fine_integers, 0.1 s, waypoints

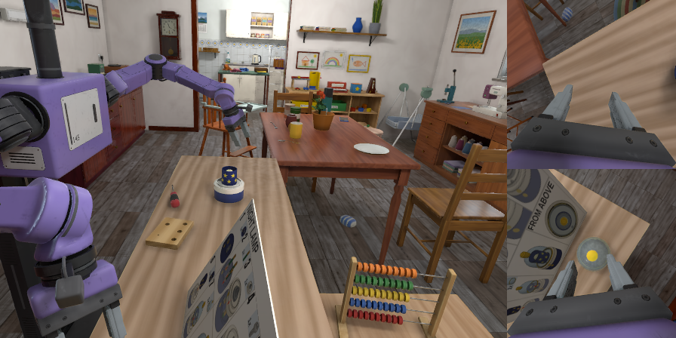R 443 -628 921, 25 -25 -94, -72 -70 -1, 56. L 586 413 934, 38 12 -92, -47 -83 -31, 68. Base. Camera 643 -925 1328, 0 93 -37, 100 2 5
44279,-62812,92105,27326,-11537,4981,5570,58594,41278,93417,-27572,7999,-4962,6755,0,0,0

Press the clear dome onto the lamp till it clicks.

44172,-63208,92089,27294,-11529,5021,5570,58616,41329,93369,-27721,8007,-4994,6755,0,-1,-8
